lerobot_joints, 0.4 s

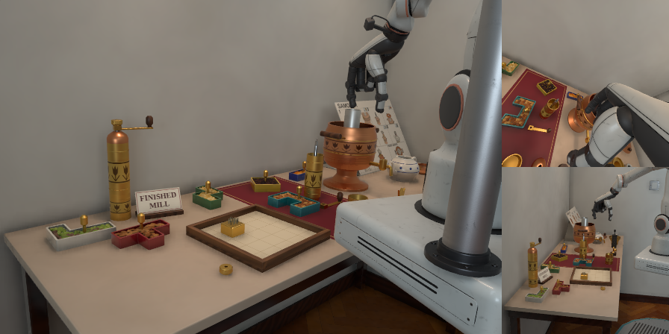R joints 23 -7 122 11 36 -47, 547 -146 307, -1 -7 -100, 100 0 -1, 65, tips 22 6 177, 22 123 178, 9 62 105, -14 57 94, -30 56 85. Torso joints 464. Camera -393 597 407, 89 -38 -25, -38 -92 4
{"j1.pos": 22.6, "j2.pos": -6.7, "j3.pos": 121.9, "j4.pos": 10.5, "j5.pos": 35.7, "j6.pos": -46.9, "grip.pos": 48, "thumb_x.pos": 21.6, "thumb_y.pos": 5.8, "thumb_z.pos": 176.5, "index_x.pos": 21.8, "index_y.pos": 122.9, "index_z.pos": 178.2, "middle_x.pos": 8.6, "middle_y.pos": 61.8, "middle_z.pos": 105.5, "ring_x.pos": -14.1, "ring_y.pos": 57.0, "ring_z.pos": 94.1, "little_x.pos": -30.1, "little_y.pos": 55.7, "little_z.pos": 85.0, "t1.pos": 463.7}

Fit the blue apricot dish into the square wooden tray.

{"j1.pos": 10.7, "j2.pos": 2.6, "j3.pos": 114.9, "j4.pos": -10.3, "j5.pos": 28.1, "j6.pos": -18.4, "grip.pos": 29, "thumb_x.pos": 21.6, "thumb_y.pos": 23.7, "thumb_z.pos": 176.6, "index_x.pos": 21.8, "index_y.pos": 103.9, "index_z.pos": 178.2, "middle_x.pos": 8.5, "middle_y.pos": 61.8, "middle_z.pos": 105.4, "ring_x.pos": -14.1, "ring_y.pos": 57.3, "ring_z.pos": 93.4, "little_x.pos": -29.7, "little_y.pos": 55.7, "little_z.pos": 85.0, "t1.pos": 463.6}
